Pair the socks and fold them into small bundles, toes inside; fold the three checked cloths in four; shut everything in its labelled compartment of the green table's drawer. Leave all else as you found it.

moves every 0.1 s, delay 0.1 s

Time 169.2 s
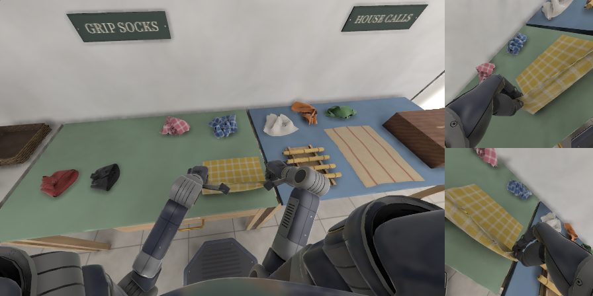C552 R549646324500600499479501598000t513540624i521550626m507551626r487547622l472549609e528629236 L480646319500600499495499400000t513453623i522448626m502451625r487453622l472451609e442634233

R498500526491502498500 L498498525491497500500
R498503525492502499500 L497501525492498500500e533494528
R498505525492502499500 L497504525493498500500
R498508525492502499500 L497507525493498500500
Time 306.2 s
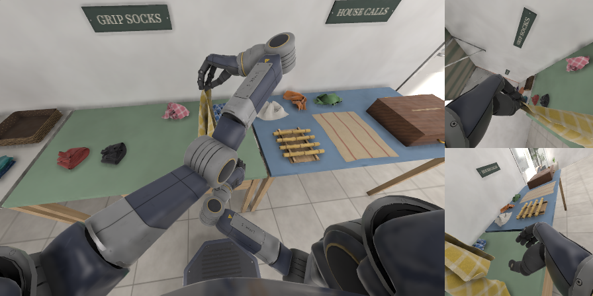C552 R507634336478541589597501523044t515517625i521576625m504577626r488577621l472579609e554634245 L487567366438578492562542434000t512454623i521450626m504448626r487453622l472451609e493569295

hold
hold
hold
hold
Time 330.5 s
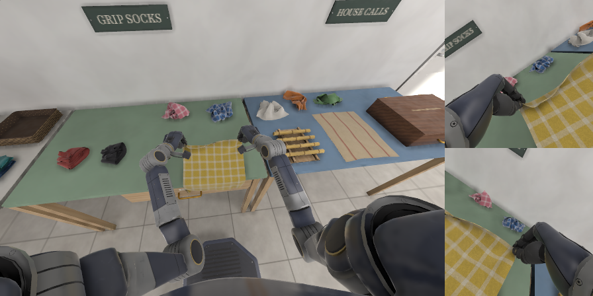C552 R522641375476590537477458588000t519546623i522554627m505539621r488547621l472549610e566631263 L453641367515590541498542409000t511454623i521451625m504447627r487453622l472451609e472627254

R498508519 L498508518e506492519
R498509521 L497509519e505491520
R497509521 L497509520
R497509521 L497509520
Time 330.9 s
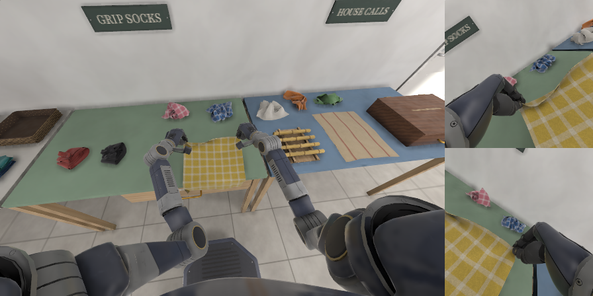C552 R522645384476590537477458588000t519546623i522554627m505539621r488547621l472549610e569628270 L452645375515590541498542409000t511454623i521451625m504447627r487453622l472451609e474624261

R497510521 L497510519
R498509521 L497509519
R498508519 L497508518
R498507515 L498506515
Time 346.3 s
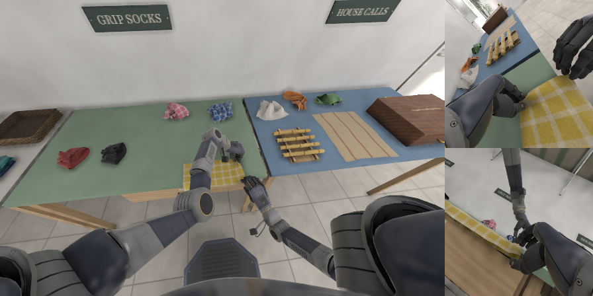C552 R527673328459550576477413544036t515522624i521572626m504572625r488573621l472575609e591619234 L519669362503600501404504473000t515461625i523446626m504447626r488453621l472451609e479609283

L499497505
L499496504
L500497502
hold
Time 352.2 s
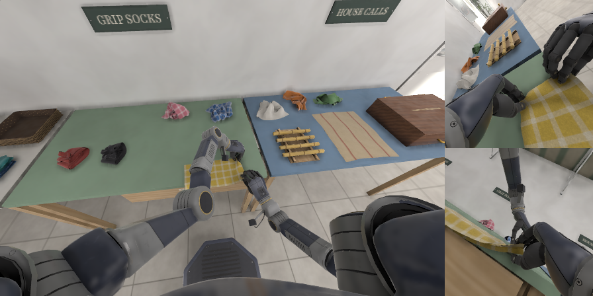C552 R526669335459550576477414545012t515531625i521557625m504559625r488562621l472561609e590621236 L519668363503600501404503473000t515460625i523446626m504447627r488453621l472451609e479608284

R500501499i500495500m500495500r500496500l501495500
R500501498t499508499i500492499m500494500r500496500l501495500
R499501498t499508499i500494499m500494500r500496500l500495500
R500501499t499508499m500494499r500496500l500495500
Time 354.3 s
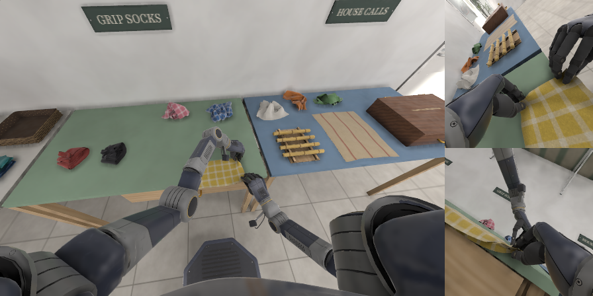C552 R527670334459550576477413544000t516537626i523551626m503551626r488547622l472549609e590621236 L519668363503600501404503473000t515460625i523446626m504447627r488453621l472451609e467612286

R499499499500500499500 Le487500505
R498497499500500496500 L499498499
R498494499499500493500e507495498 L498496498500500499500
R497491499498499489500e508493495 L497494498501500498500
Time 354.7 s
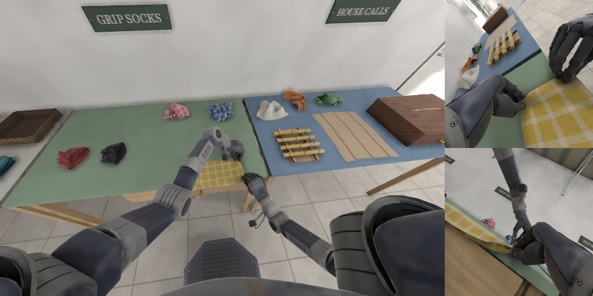C552 R526669334461552576473415545000t516537626i521552626m503551626r488547622l472549609e590620235 L519668363503600501404503473000t515460625i523446626m504447627r488453621l472451609e462613288

R496489499498499486500e505493491 L497493499
R494488499498499485500 L495492498500500498500
R492488498498499485500 L494491498
R491488498498499484500 L493491498501501499500
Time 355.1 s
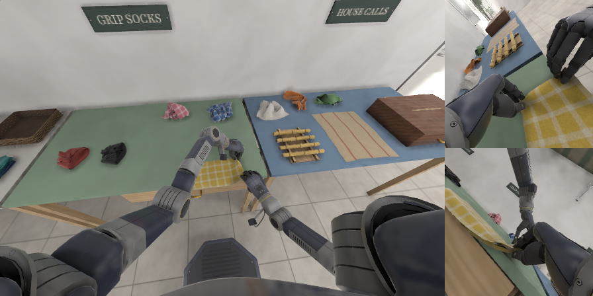C552 R525665334472562573456424547000t516538626i521552626m503550626r488547622l472549609e592618231 L517665362506600501404506473000t515460625i523446626m504447627r488453621l472451609e461614286

R490488498498499484500 L492491498501501498500
R489487497498499485500 L491491497500500498500
R489487497498499485500 L491491498
R488488497498499484500 L491490498501500498500
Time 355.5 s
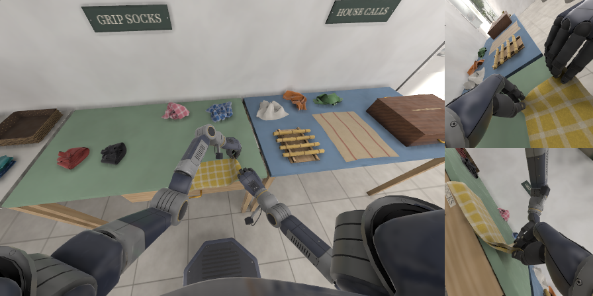C552 R521660334487569571438438549000t516538626i521552626m503550626r488547622l472549609e587618224 L514661362508600502404508474000t515460625i523446626m504447627r488453621l472451609e459616285

R487487498498498484500 L491489498
R487486498499495486500 L489489497500500498500e491503499
R486485497500492487500 L487488497500500498500
R483484496501491487500 L485487497501500498500
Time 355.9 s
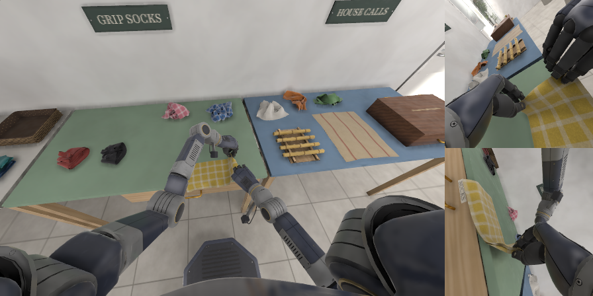C552 R517655333499572569423455546000t516538626i521552626m503550626r488547622l472549609e577622220 L510657361511599503404511474000t515460625i523446626m504447627r488453621l472451609e457617284

R481483496501491487500 L484485497501500497500
R479483495501491488500 L482485496501500497500
R477483495500491488500 L480485496501500498500
R476484495500491487500 L479486495500500498500
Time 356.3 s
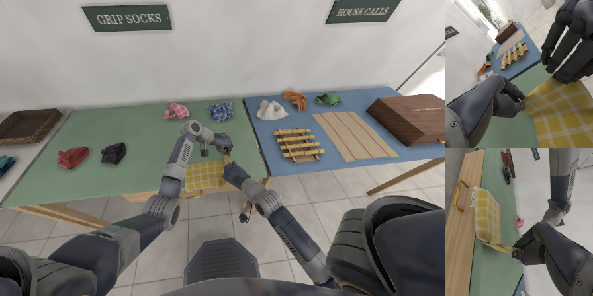C552 R508648332504571571411471534000t516538626i521552626m503550626r488547622l472549609e575625224 L503650360515599505405516474000t515460625i523446626m504447627r488453621l472451609e453620282

R475486495501491487500 L478487496500500498500
R475489495501491487500 L478490496500500498500
R474492495500491487500 L478493495501500497500
R474496494500491487500 L477496495501500495500
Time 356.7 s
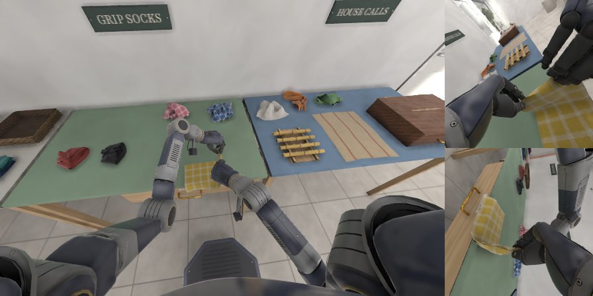C552 R498642331508569572403489521000t516538626i521552626m503550626r488547622l472549609e568630233 L494645359518598505405519474000t515460625i523446626m504447627r488453621l472451609e450621280

R473500494500493487500 L476499495501500494500
R471503494500494486500 L475503495502500493500
R469506494499494486500 L473506494503500492500
R468508494499494486500 L472508495503500492500
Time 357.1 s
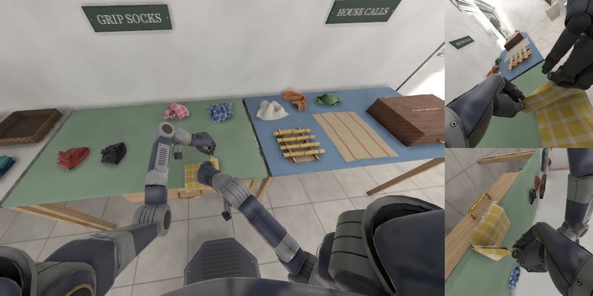C552 R486643329514567573401510510000t516538626i521552626m503550626r488547622l472549609e558633243 L483646357528596508408529474000t515460625i523446626m504447627r488453621l472451609e446623277

R469510494500495486500 L473509495502501492500
R471511494500495486500t501523491i499485494m501493497 L475510495502501491500
R474512495499495487500t501521493i499486495m501494497 L477511495502500491500
R478511495499496489500t501523491i497485494 L481510495502500493500
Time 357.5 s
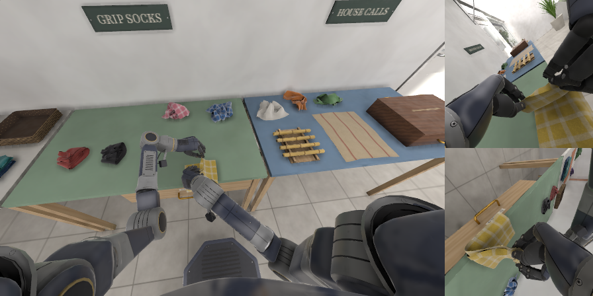C552 R473647327523563574405532502000t516539626i524551626m503549626r488547622l472549609e546634251 L472650355541591511413542476000t516460625i523446626m504447627r488453621l472451609e443625274

R481511495500497491500t501527489i495485493m501493496 L483509496502500494500
R484511496500498492500t502524490i497486494 L485510496502500494500
R484512496500498493500t502520493i499488495m501495497 L486510497501500495500
R485512497500498494500 L487511497501500495500
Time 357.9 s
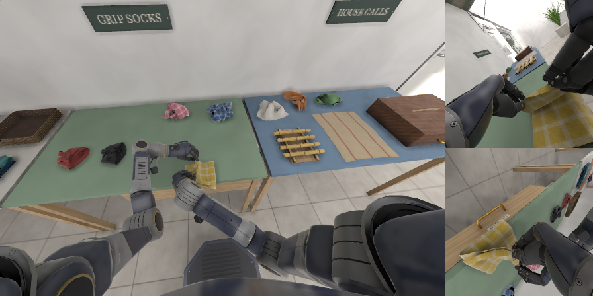C552 R465653325529560575411545498000t515539625i522551626m503549626r488547622l472549609e537633256 L465654354550586514417551477000t516460625i523446626m504446627r488453621l472451609e440626273

R486513497500499494500 L487511497502500495500
R487514496500499494500m501494497 L488512498502500495500
R488514496500498493500 L490512498501500495500
R490514498501498493500t502523491i496485494m501493497 L492512497501500495500
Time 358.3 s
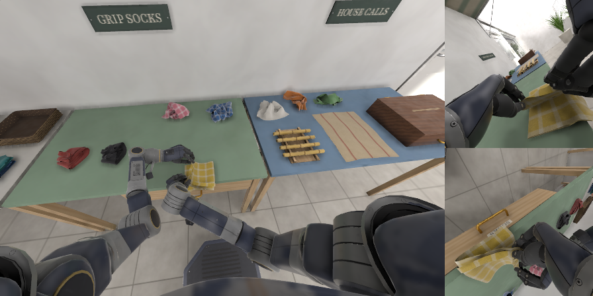C552 R459659324533557575416554497000t516539625i524552626m504550626r488547622l472549609e531631259 L460660353556581515422558478000t516460625i523446626m504446627r488453621l472451609e438625274

R492514498501499494500t502526489i496484493m501492496 L494511498502500496500
R495511498500499496500t503529487i496482492m501491495 L496509499502500497500
R498507498500499497500t502521492i498486494m501494497 L498507498501500497500
R500504498t502519493i498487495
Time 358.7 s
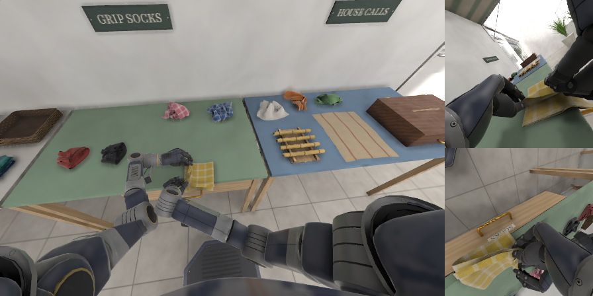C552 R455664324537553576421561496000t515539625i523551626m504550626r488547622l472549609e527630261 L457664353562577517426564480000t516460625i523446626m504446627r488453621l472451609e436623276

Ri497487495 L500500499
hold
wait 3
R502499499 L502499500
hold
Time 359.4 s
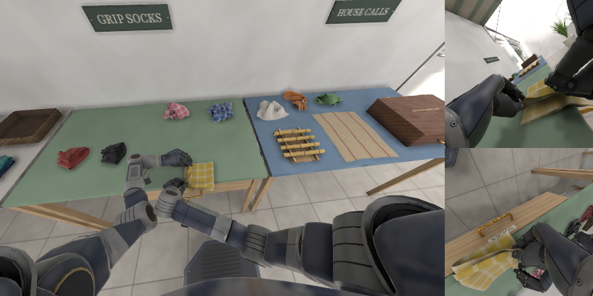C552 R455665324537553577421562496000t515539626i522551626m504550626r488547622l472549609e526629261 L457665352562576517426564480000t516460625i523446626m504446627r488453621l472451609e435623276

R502500499
hold
hold
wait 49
R500499499499501503500t501519493i498489495m500495497r500501500l500501500 L502499499498500506500t503468484i496520491m500512493
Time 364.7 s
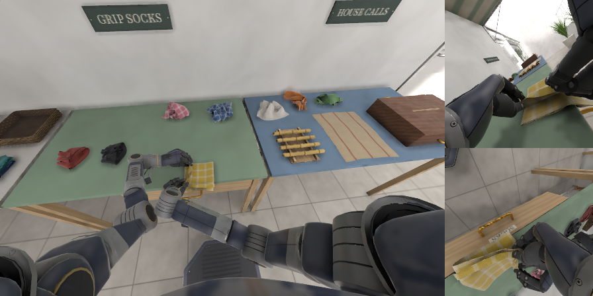C552 R456665324537553577421562496000t515539626i522551626m504550626r488547622l472549609e527630261 L457665353562576517426564480000t516460625i523446626m504446627r488453621l472451609e435623276

R500498499498502506500t501509496i499497498m500502498r499507501l499506501 L502499500497500512500t502481492i497511495m500506496r499495501l499495501
R500499499498503506500t500496498i499509500m500511500r499516502l499511501 L501498500497500514500t500499498i498498498m500496498r500493500l499491500
R499499498499503506500t500490500i499507499m500511500r500516500l500515500 L500499499496499514500t499508500i499490500m501491499r500489500l501490500
R497499498499502507500t500488500i499512499m500512500r501512500l500510500 L499499499496499514500t500510500i499493499m501492499r501493499l501490500
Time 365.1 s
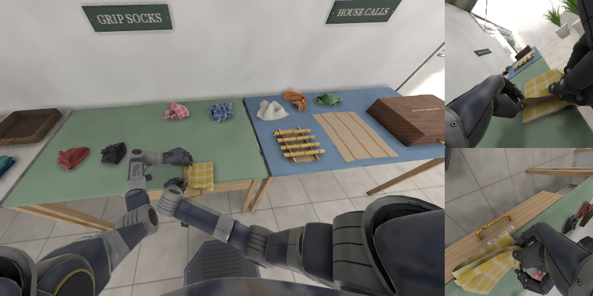C552 R455665324535557574417556497003t515538624i522556626m504556625r487558623l471557610e527630260 L456665353548587514417550477001t515460624i522443626m504444626r488448621l471445609e436624274

R495499498498502507500t500492501i499508500r501505499l501506499 L497499499496500513500t500510501r500492500
R493499498498503508500t500497500i500505500m500503500l501504500 L494500499496500512500t500503500i499500499m500499500l500496500
R490499498499504509500 L491501498497500512500
R488499497499504509500 L487501497497500512500i500501500
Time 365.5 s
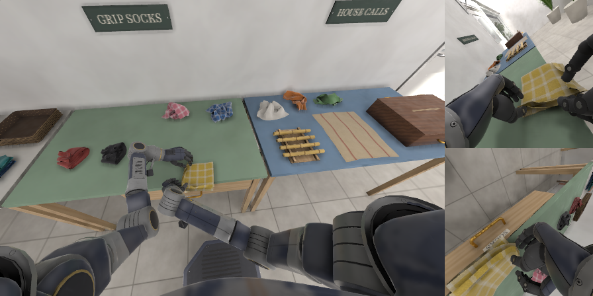C552 R452665323531563571411545499022t515528625i521565625m504565625r488565622l473566609e528630260 L453666352530595508409531474016t515469624i521438625m504438625r488438621l472436610e437625273

R487499496499504509500 L485501497497500512500
R488499496499504510500 L486500498497500512500
R490498496498505510500 L489498498497499510500
R494493495497507510500 L491492499498497507500
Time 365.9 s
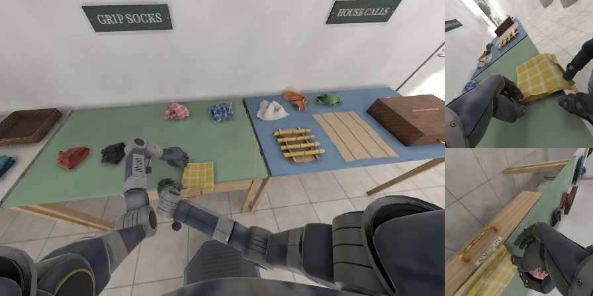C552 R446665322527568568406532505021t515529625i521565625m504565625r488566622l473567610e528630260 L446667351513599504405514473015t515468624i521439625m504438625r488438621l472436609e436624274

R496485494496509511500 L492487499499495504500
R498479493495510511500 L494480500499494502500
R498476493496510510500 L495477500499494502500
R500484496498507506500 L497484500500496501500
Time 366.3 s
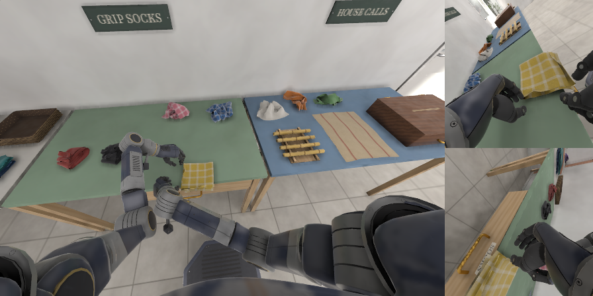C552 R444659319524576560403517516021t515529625i521565625m504565625r488566622l473567610e527630259 L443660352507600503406508466015t515468624i521439625m504438625r488438621l472436609e435624274

R501494499
hold
hold
R505499503497501502500t500496500i500503500m500504500r500504500l500504500 L497497500500498500500
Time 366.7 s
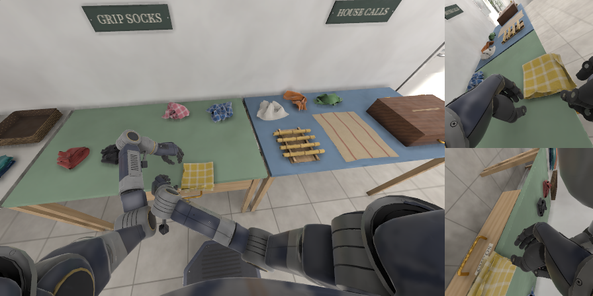C552 R444656319524578558403514520021t515529625i521565625m504565625r488566622l473567610e527630259 L442658352507600503407507463015t515468624i521439625m504438625r488438621l472436609e435624274

R510499507495502504500t500488500i500512500m500512500r500510500l500511500 L493493500501495499500
R514499512492503505500t500480500i500520500m500520500r500517500l499520500 L489490499501492499500
R517498516490505506500t500483500i500517500m500517500l500514500 L486489499501491499500
R518498518489506508500r500512500 L484488499501490499500
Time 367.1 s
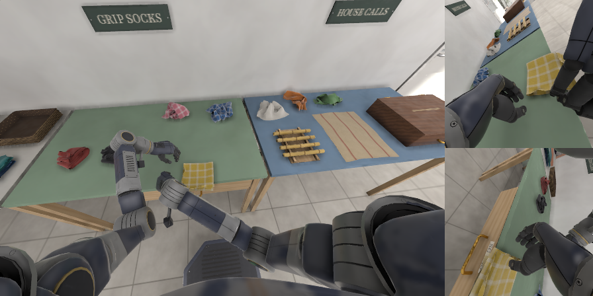C552 R448656322521584549403510523051t515514625i521581625m504580626r488579622l472584610e528630259 L438655352508600504411509455015t515468624i521439625m504438625r488438621l472436609e435625273

R518499517489505508500l501503499 L484487498501489498500
R518499517489505507500l500503499 L484487498501489498500
R518499517488505507500t500499500 L485486498501489498500
R517498517488506508500 L485486498501489499500
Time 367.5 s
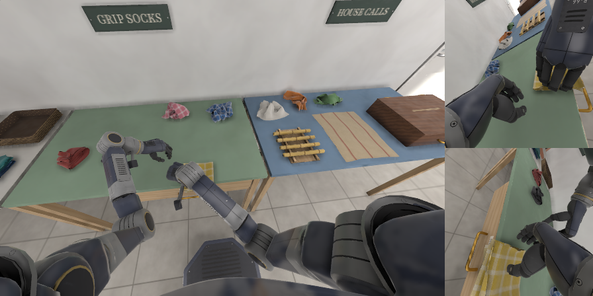C552 R455656330514594533405504530064t515507625i521586625m504586625r488587622l473589609e530631261 L430649352510599507420512442015t515468624i521439625m504438625r488438621l472436609e434625271

R517499516489506507500 L485487498501488499500
R516501517490504506500 L484486497502487498500
R516503517492503506500 L484486496502487498500
R517506518493503505500e496497506 L484485495502486499500
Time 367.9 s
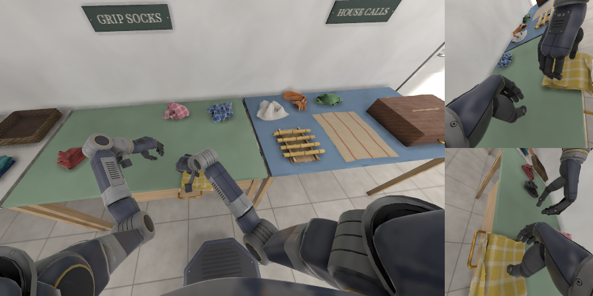C552 R462657337506599516407499536064t515507625i521586625m504586625r488587622l472589609e529630264 L423643351511599511433516428015t515468624i521439625m504438625r488438621l472436609e434626270

R516509517493503504500 L485485495502486499500
R513510514492503504500 L487487495502486498500
R510511511493503505500 L490489496502486498500
R506511505496502503500 L494491497502489499500
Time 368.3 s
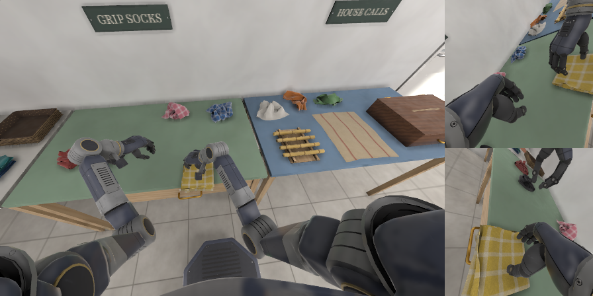C552 R467661343499600504409497541064t515507625i521586625m504586625r488587622l472589609e528629267 L416638350510598516450519415015t515468624i521439625m504438625r488438621l472436609e434627267

R503511501498501501500 L497494498502493500500
R502511499 L498496499502495500500
R501511499 L498497499501496500500
R501510499 L499498499500497500500
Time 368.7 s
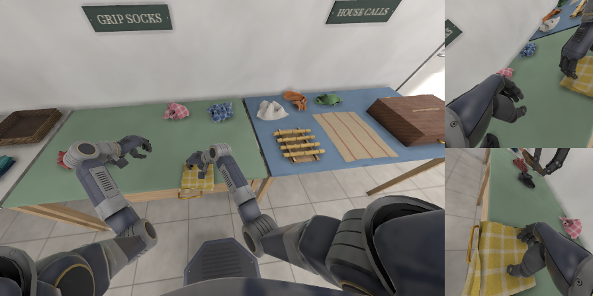C552 R468666344497600501409497542064t515507625i521586625m504586625r488587622l472589609e528629268 L414635349509598520460522411015t515468624i521439625m504438625r488438621l472436609e436629264

R501507499 L501499499500498500500
R501503499
hold
hold
R503500507500502500500
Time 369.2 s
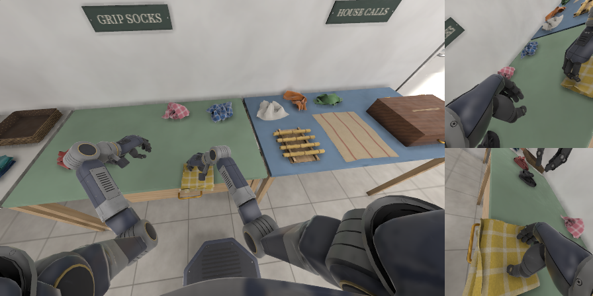C552 R468669344497600501409497542064t515507625i521586625m504586625r488587622l472589609e529629267 L414635349509598520462522410015t515468624i521439625m504438625r488438621l472436609e436629264

R505500515500504501500
R509500523500506501500
R512500527500507500500
R513500526500508500500
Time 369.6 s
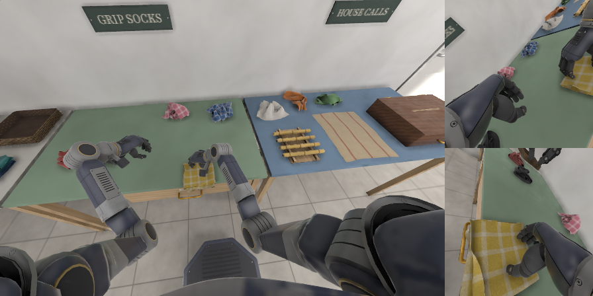C552 R470669350497600501412497547065t516507625i521586625m504586625r488587622l472589609e528628271 L414635350509598520462522410015t515468624i521439625m504438625r488438621l472436609e436629264

R515500522501509500500
R517499515501510500500t498501499
R518500508500512500500
R519500504500515500500
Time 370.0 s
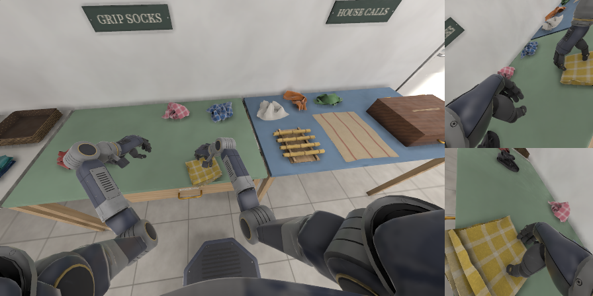C552 R477669360498600501419497558064t516507624i521586625m504586625r488587622l472589609e527626274 L414635349509598520462522410015t515468624i521439625m504438625r488438621l472436609e436629264

R520499503501516500500
R520499503501516500500
R521499503501516500500t499499500
R523500503500515500500t500499501
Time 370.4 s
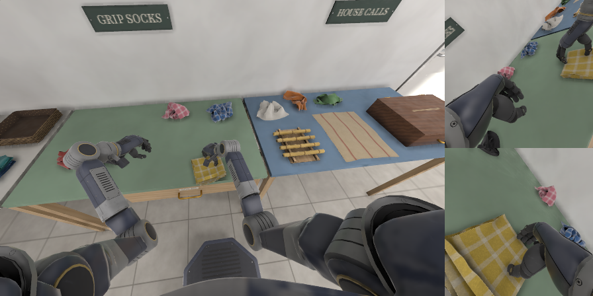C552 R485669362498600502435497576063t515508624i521586625m504586625r488587622l472589609e529628270 L414635349509598520462522410015t515468624i521439625m504438625r488438621l472436609e436629264

R523500503500515500500
R523499502500516500500
R523500502500516500500t500499500
R524500502500516500500
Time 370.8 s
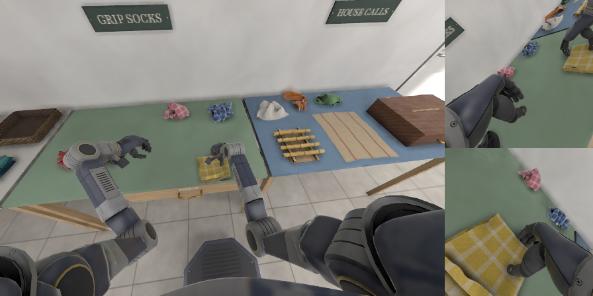C552 R495669364498600503455497589064t515507625i521586625m504586625r488587622l472589609e531630266 L414635349509598520462522410015t515468624i521439625m504438625r488438621l472436609e436629264

R524500502500516500500
R524500501500515500500e499502494
R524500501500515499500
R524500501500516499500
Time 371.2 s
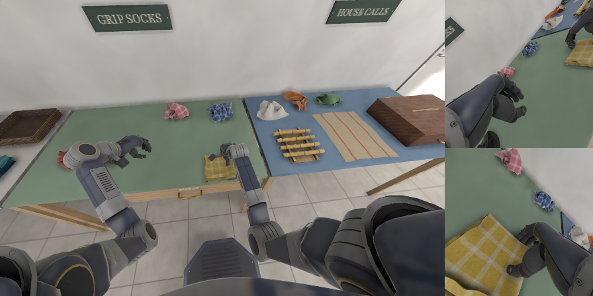C552 R505669365499600503478497597065t515506624i521586625m504586625r488587622l472589609e532631264 L414635349509598520462522410015t515468624i521439625m504438625r488438621l472436609e436629264

R524500500501516500500
R524500495501515500500t499501500
R525500491500515500500
R525500486500515500500
